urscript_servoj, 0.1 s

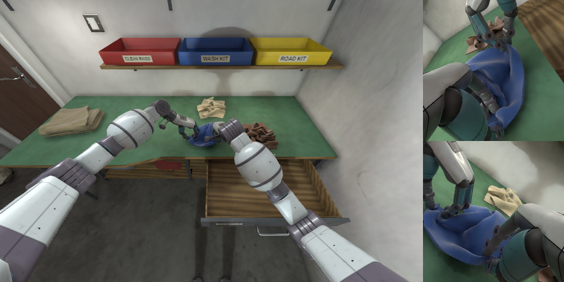R joints 44 17 -33 109 7 -79 30, 720 -36 863, 13 3 -99, 98 14 13, 0, tips 24 51 151, 37 67 155, 6 67 152. L joints 69 34 -53 75 86 -65 -53, 782 133 823, 1 -5 -100, -24 97 -5, 20, tips 22 -40 152, 29 -82 154, 6 -79 154. Torso joints 499. Base. Head 0 49. Camera 181 0 1465, 66 0 -75, 0 -100 0
servoj([0.7685, 0.3032, -0.5797, 1.8938, 0.1308, -1.3702, 0.5249]) # right
rq_move(255) # right
set_thumb([0.024, 0.051, 0.151]) # right
set_index([0.037, 0.067, 0.155]) # right
set_middle([0.006, 0.067, 0.152]) # right
servoj([1.2058, 0.5926, -0.9191, 1.3161, 1.5036, -1.1342, -0.9269]) # left
rq_move(212) # left
set_thumb([0.022, -0.040, 0.152]) # left
set_index([0.029, -0.082, 0.154]) # left
set_middle([0.006, -0.079, 0.154]) # left
set_torso([0.499])
set_base([0.000, 0.000, 0.0000])
set_head([-0.0007, 0.8485])

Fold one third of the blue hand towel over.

servoj([0.7698, 0.3027, -0.5800, 1.8938, 0.1308, -1.3712, 0.5245]) # right
set_thumb([0.026, 0.078, 0.139]) # right
set_index([0.029, 0.047, 0.145]) # right
set_middle([0.006, 0.061, 0.150]) # right
servoj([1.2058, 0.5908, -0.9231, 1.3132, 1.4969, -1.1336, -0.9258]) # left
rq_move(255) # left
set_thumb([0.023, -0.052, 0.149]) # left
set_index([0.029, -0.072, 0.152]) # left
set_middle([0.006, -0.074, 0.153]) # left
set_base([0.000, 0.000, -0.0001])
